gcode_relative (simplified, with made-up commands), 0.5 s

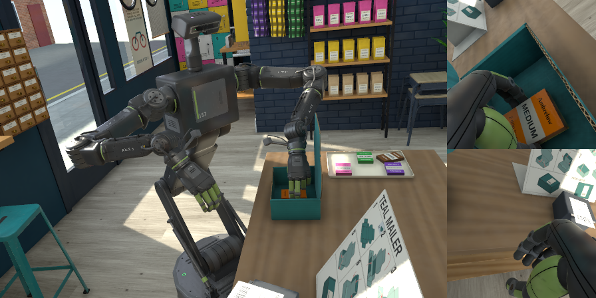R 455 -291 957, -3 21 -98, 99 10 -1, 26, tips 15 27 125, 21 67 126, 4 67 126, -12 67 121, -27 70 109. L 498 28 851, 0 1 -100, -69 72 0, 53, tips 14 -9 124, 24 -77 125, 7 -77 125, -10 -43 56, -22 -42 51. Base. Camera 1247 -779 1523, -75 53 -40, 61 78 -12

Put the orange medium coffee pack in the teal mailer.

T1 G91 G1 X0.0 Y0.0 Z0.0 A0.0 B0.0 C0.0 S25.4
T2 G91 G1 X0.4 Y1.2 Z0.1 A0.0 B0.0 C0.0 S60.1
T2 M100 (thumb) -0.3 14.8 0.3
T2 M100 (index) 0.7 -9.0 0.4
T2 M100 (middle) -0.2 -8.7 0.9
